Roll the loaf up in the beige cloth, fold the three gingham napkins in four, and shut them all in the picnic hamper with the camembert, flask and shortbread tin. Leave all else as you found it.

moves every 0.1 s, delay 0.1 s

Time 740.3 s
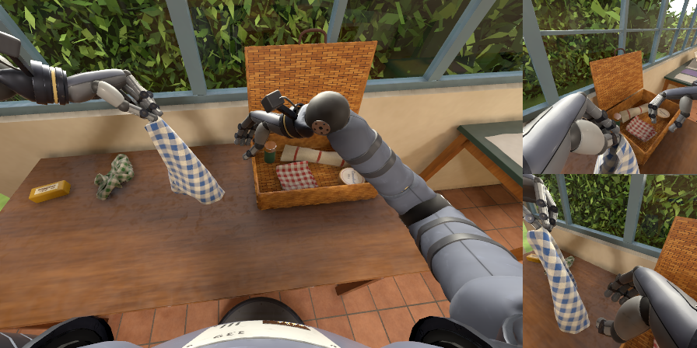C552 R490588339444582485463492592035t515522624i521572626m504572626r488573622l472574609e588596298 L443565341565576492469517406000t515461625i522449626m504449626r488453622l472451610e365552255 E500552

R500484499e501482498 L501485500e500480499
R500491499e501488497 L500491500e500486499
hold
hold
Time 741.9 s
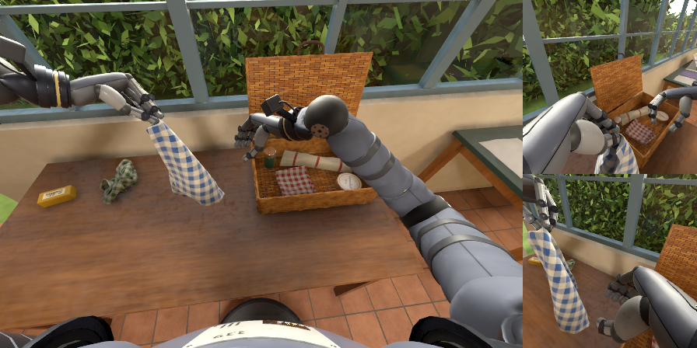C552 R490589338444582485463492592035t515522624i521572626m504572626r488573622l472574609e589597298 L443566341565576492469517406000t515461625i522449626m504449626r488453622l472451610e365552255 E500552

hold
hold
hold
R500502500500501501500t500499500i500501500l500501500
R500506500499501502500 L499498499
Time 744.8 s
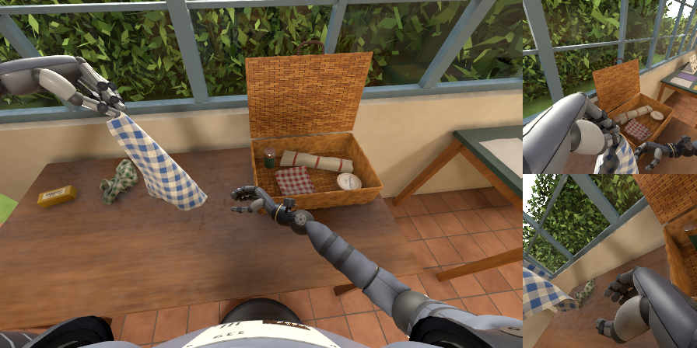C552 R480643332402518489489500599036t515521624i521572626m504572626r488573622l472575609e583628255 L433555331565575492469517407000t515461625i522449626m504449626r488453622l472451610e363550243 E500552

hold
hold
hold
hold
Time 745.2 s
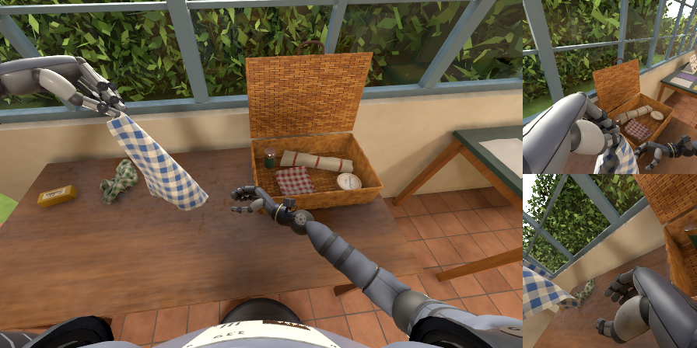C552 R480643332402518489489500599036t515521624i521572626m504572626r488573622l472575609e583628255 L433555331566575492469517407000t515461625i522449626m504449626r488453622l472451610e363550244 E500552

hold
hold
hold
hold
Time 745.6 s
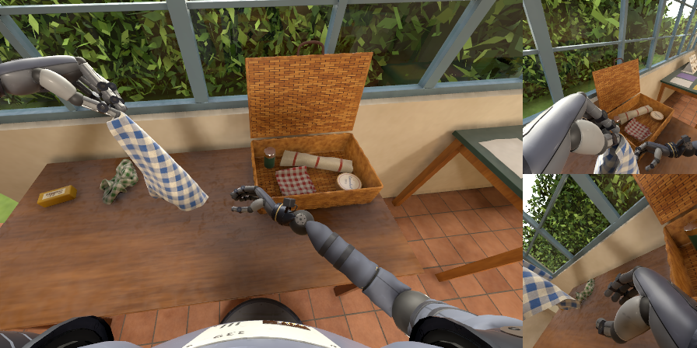C552 R480643332402518489489500599036t515521624i521572626m504572626r488573622l472575609e583628255 L433555331565575492469517407000t515461625i522449626m504449626r488453622l472451610e363550244 E500552

hold
hold
hold
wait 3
R499500501
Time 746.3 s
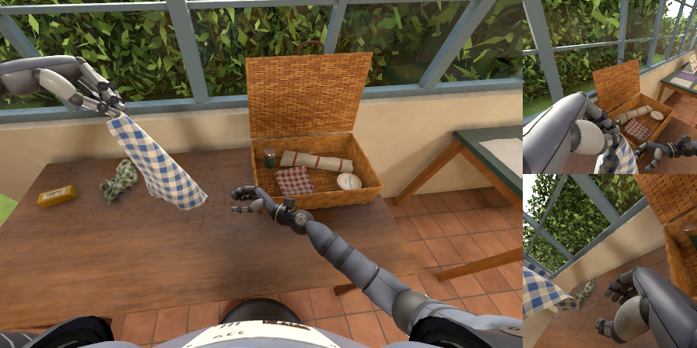C552 R480643332402518489489500599036t515521624i521572626m504572626r488573622l472575609e583628255 L433555331565575492469517407000t515461625i522449626m504449626r488453622l472451610e363550244 E500552

R496499502500499500500
R491497503500496500500
R486496505500494501500
R483496506500493500500
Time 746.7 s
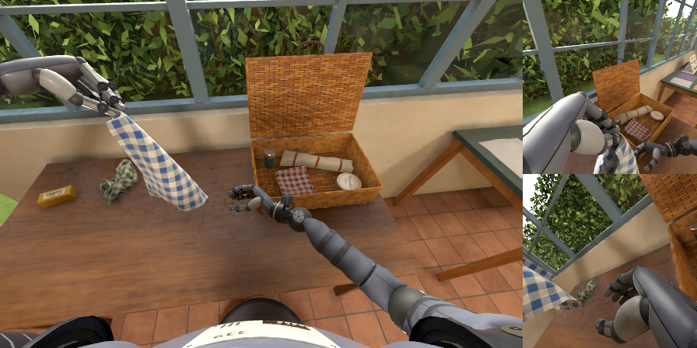C552 R477642333403518485485500599036t515521624i521572626m504572626r488573622l472575609e582628257 L433555331565575492469517407000t515461625i522449626m504449626r488453622l472451610e363550244 E500552

R481495507500492500500
R481495507500492500500
R481495507500492500500
R482495506500492499500
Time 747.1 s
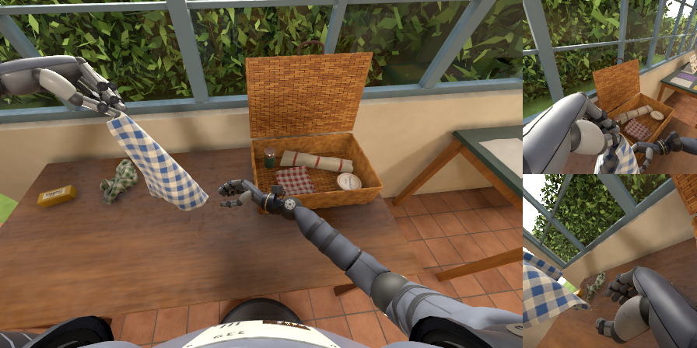C552 R470640335405517475475500597036t515521624i521572626m504572626r488573622l472575609e575628264 L434555331565575492469517407000t515461625i522449626m504449626r488453622l472451610e363550244 E500552

R484496505500493499500
R490497503500496500500
R495499502500498500500
hold
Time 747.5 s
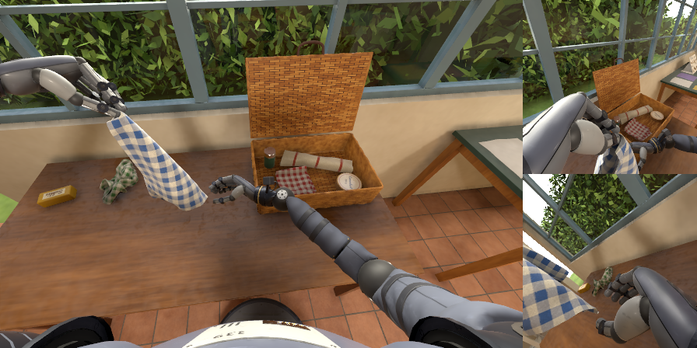C552 R463639337408517466465500594036t515521624i521572626m504572626r488573622l472575609e569626271 L434555331566575492469517407000t515461625i522449626m504449626r488453622l472451610e363550244 E500552

hold
hold
hold
R499500500
R497500499
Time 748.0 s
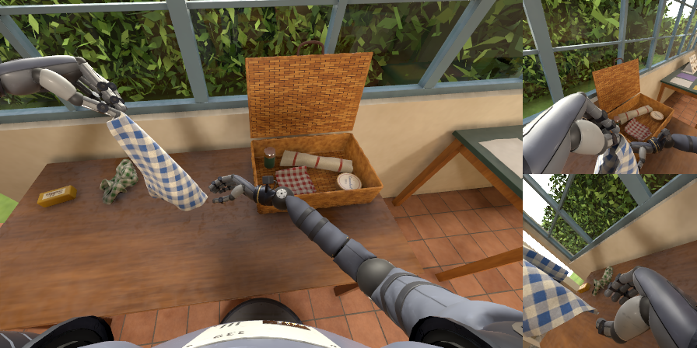C552 R463639337408518466465500594036t515521624i521572626m504572626r488573622l472575609e568626271 L433555331565575492469517407000t515461625i522449626m504449626r488453622l472451610e363550244 E500552

R494501498500501500500
R491502497500502500500
R489503496500503500500
R488503496500503500500
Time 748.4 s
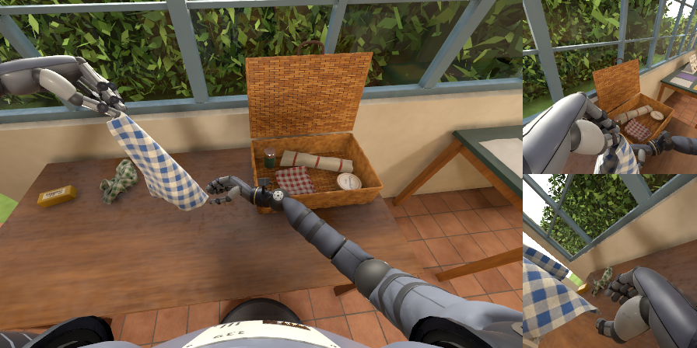C552 R460639337407518467467500594036t515521624i521572626m504572626r488573622l472575609e567626271 L433555331565575492469517407000t515461625i522449626m504449626r488453622l472451610e363550244 E500552

R487503496500503500500e494502499
R487504496500503500500e493501499
R488504497500503500500e492502498
R488504496500503500500e491502497
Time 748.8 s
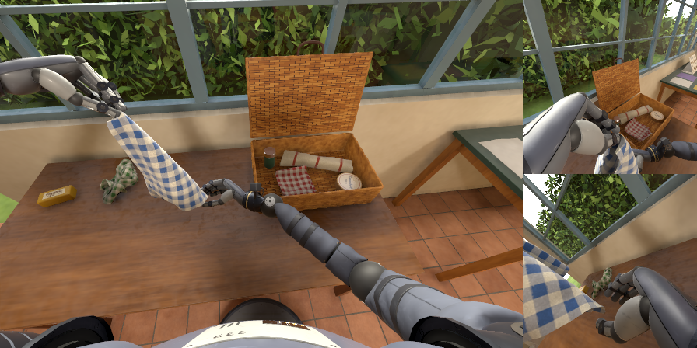C552 R454641335406518471471500596036t515521624i521572626m504572626r488573622l472575609e564627270 L434555331565575492469517407000t515461625i522449626m504449626r488453622l472451610e363550244 E500552

R488504496500503500500e492502497
R489503497e492501498
R493502498500501500500e495501499
R497501499500501500500e498500499
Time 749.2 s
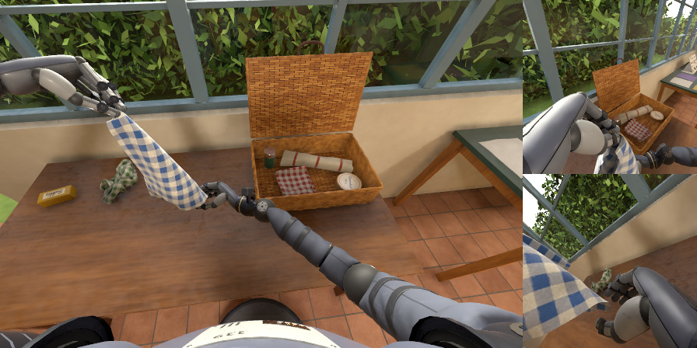C552 R449642334405518475474500597036t515521624i521572626m504572626r488573622l472575609e560628269 L433555331565575492469517407000t515461625i522449626m504449626r488453622l472451610e363550244 E500552

Re500500499
hold
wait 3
Rt500502500i500497500m500498500r500497500l501498500
Rt500505500i500493500m500494500r500494500l501494500
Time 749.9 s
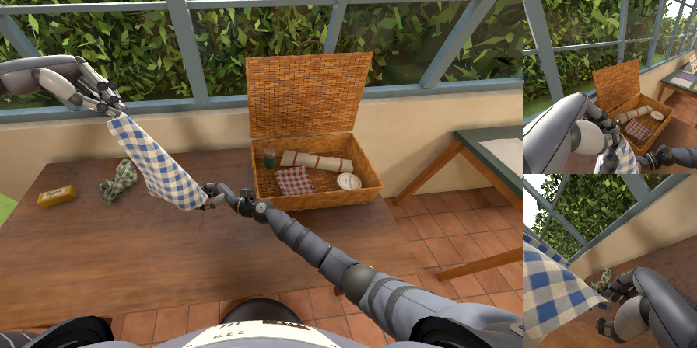C552 R449642334405518475475500597036t515521624i521572626m504572626r488573622l472575609e560628269 L434555331566575492469517407000t515461625i522449626m504449626r488453622l472451610e363550244 E500552

Rt500505500
Rt500505500i500493500m500494500r500494500l500495500
Rt500504500i500493500m500494500r500494500l500495500
Rt500504500i500493500m500494500r500494499l500495500
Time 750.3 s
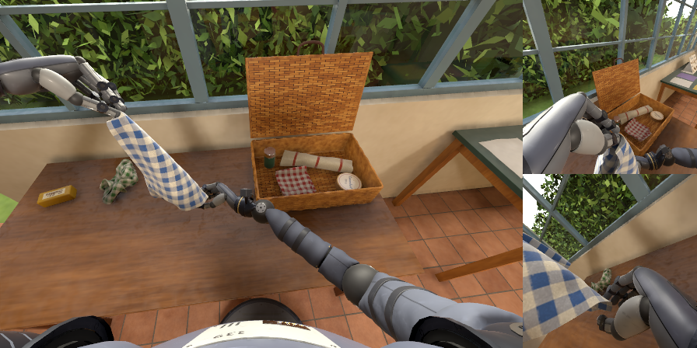C552 R449642334405518475475500597022t515527624i521564626m504565626r488565622l473568609e560628269 L433555331566575492469517407000t515461625i522449626m504449626r488453622l472451610e363550244 E500552

Rt500504500i500493500m500494500r500494499l500495500
Rt500504500i500493500m500494500r500494500l500495500
Rt500505500i500493500m500494500l500495500
Rt500505500i500494499m500494500r500495500l500495500
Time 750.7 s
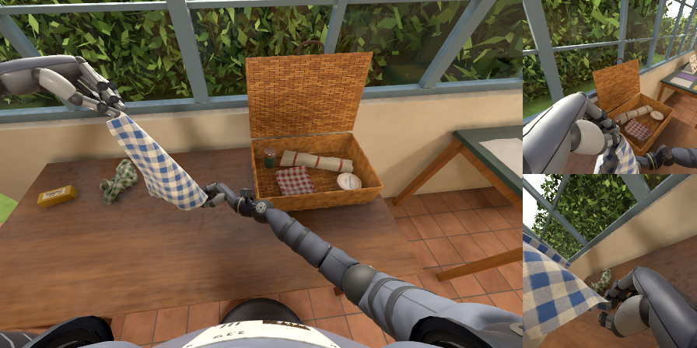C552 R449642334405518475475500597009t515532624i521555626m504557626r488558622l473561609e560628269 L433555331566575492469517407000t515461625i522449626m504449626r488453622l472451610e363550244 E500552

Rt500505500m500494500r500495500l500495500
Rt500505500i500494498m500494499r500495500l500495500
Rt500505500m500494499r500495500l500495500
Rt500506500r500495500l500495500
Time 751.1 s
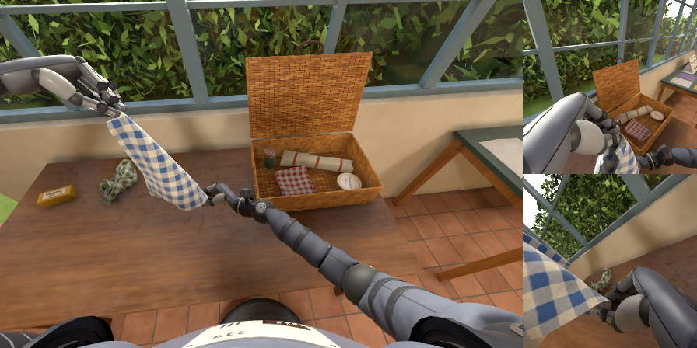C552 R449642334405518475475500597000t515537625i522550625m504550626r488552622l472556609e560628269 L433555331566575492469517407000t515461625i522449626m504449626r488453622l472451610e363550244 E500552

Rt500507499l500495500
Ri499498500
Rt501512496i498494498m501496498
Rt502518493i498490496m501494497
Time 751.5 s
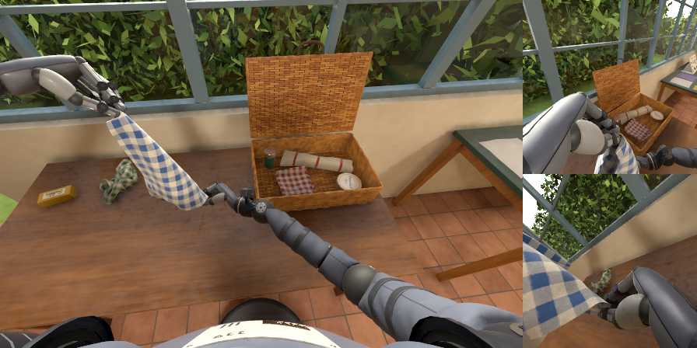C552 R449642334405518475475500597000t515538626i522551626m504548626r488547622l472550609e560628269 L433555331566575492469517407000t515461625i522449626m504449626r488453622l472451610e363550244 E500552

Rt502522492i499489496
Rt502521492
hold
Rt502520492
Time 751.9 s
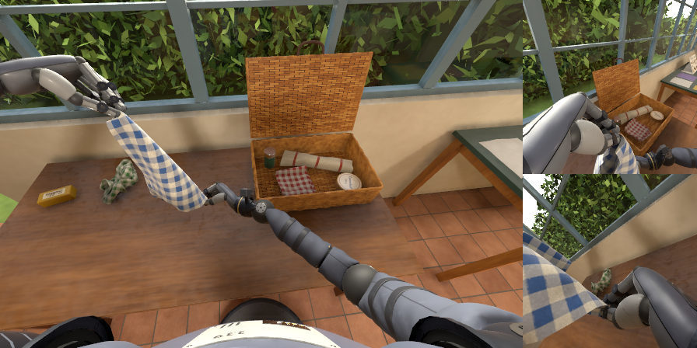C552 R449642334405518475475500597000t515540625i522550626m504548626r488547622l472549609e560628269 L433555331566575492469517407000t515461625i522449626m504449626r488453622l472451610e363550244 E500552

hold
hold
hold
hold
